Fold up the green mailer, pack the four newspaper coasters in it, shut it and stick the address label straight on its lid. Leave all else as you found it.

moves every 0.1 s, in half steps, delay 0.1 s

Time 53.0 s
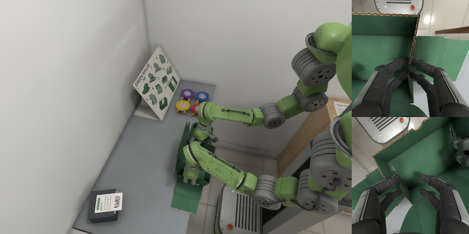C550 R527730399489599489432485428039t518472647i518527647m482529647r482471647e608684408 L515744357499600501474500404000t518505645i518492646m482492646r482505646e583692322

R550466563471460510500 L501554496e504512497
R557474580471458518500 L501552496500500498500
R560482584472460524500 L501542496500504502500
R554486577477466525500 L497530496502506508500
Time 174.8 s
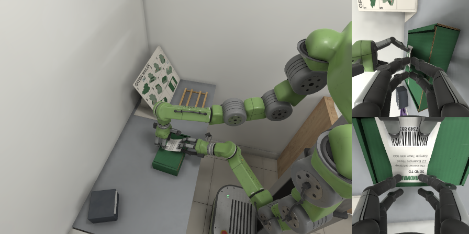C550 R481733405495600502466500406033t519475645i518524645m482524647r482476647e560669401 L505729396414537536537593494000t518506647i518493648m482491647r482504647e587700302

Ri500498500m500496499r500504499 Li501507496m501504498r501496498
Rt500502501 Li501507497m501504498r501496498
Lt500497499i501506498m501503499r501497499
R504530501t500501501i500499501m500501500r500499500 L498498500t500499500i500502500m500501500r500499500
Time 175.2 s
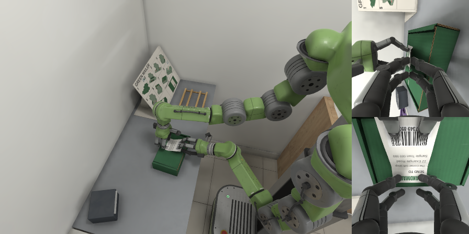C550 R481733405495600502466500406033t519475645i518524645m482520646r482480646e560669401 L505729396414537536537593494000t518506647i518493647m482491646r482504647e587700302

R504532499t500500502i500501502m500504501r500496501 L498496500t500501500i500499500m500499500r500501500
Rt499499502i500502502m500506501r500494501 L498496500t500501500m500499500r500501500
Rt499498502i500503502 L498496500t500502500i500498500m500498500r500502500
L496494501t500502499i500497500m500497500r500502499
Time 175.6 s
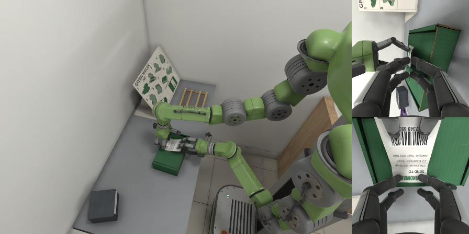C550 R480733405495600502466500406033t519475645i518524645m482524646r482476647e560669401 L505728396414537536537593494000t518508648i518492648m482490646r482506647e587700302

Ri500504502 L498494500t500505499i500493500m500494500r500507499
Ri500504503 L500496500500502500500t500510498i500490499m500490500r500512498
Rt499497502i500505503 L504498499t500509498i500492499m500493500r500512498
L510498498500502502500t500506498m500497500r500509498
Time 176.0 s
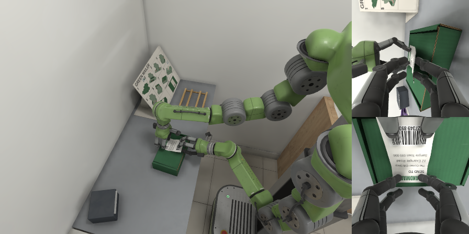C550 R480733405496600502466500406033t519475645i518524645m482526646r482474647e560669401 L505728396415537537537593494018t518518647i518485647m482483646r482517647e587700302

R506534501i500507503 L515496495501502504500m500501500
Rt499497503i500507504 L523498491503504504500t500495499i500505499m500504499r500494498
Ri500508504 L533500489503504505500t500492499r500491498
Rt498496503i500508504 L547500482504504509500r500491498
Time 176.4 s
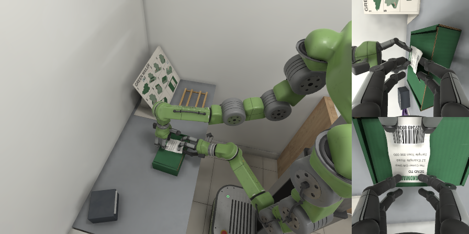C550 R481733405496600502466500406033t519475646i518524645m482526646r482474647e560669401 L506727395414534538534594494027t518525647i518483647m482482646r482524647e588700300

Ri500508504 L556500476504504511500i500503499r500493498
Ri500509504 L549496478502504508500t501493498i500503500m500502500r500493498
Rt498494503 L534492477496504503500i500502500
R506532501t499494502i500509503 L508482468486498501500i500501500m500501500r500498499
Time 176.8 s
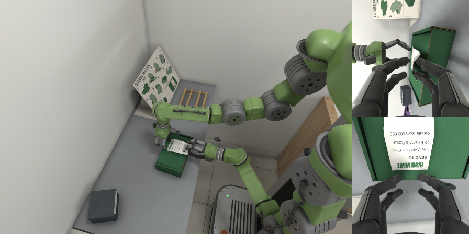C550 R480732405496600501466500406033t518476647i518525646m482526646r482474647e559669401 L515726391413526541526596496013t518517647i518488646m482485646r482516646e590700293

R506528501t499493502i500510503 L485476454477492498500r500499500
R506512501 L474474444472488493500t500499500
R510494500t499492502 L470476435473486489500
R522482496500500498500i500510502 L466476421472486483500
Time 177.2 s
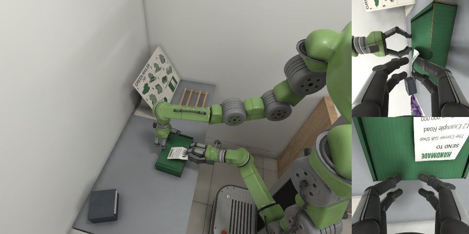C550 R481732405496600501466500406038t517472648i518527648m482526646r482474647e560669401 L513722380412535531530594481011t518516646i518489646m482486646r482514646e591698288

R536474487499500496500t501500499 L461476410473486477500i500499501r500501500
R555476479499500496500t501504498i500496498e537514492 L466478413477486476500m500499501
R567488476499500496500t501505498i500493498 L474484430482490479500e512500518
R567502478499500496500i500493498 L483492458487494486500t500501500
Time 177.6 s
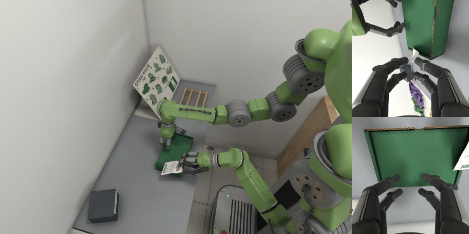C550 R487728403498600501466500406047t518470647i518534649m482526646r482474647e566671400 L505718364416551517545584469011t518515646i518488646m482486646r482515646e596696287

R559514480 L492498483
R538520486 L498498498498496498500
R519528494497500496500 L500500500
R508530498
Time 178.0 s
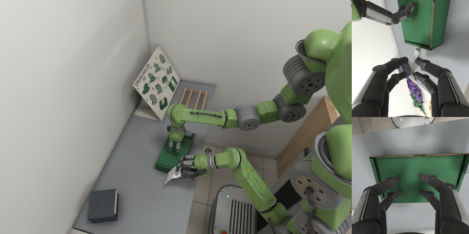C550 R499730398499600500466500406038t518473646i518527647m482526646r482474647e576675399 L503717358419557512551579466013t518516646i518488647m482485647r482515646e597697289

R504528499500500498500
R504524499500500502500
R506526499503500504500m500501501
R506526501504500507500m500502501
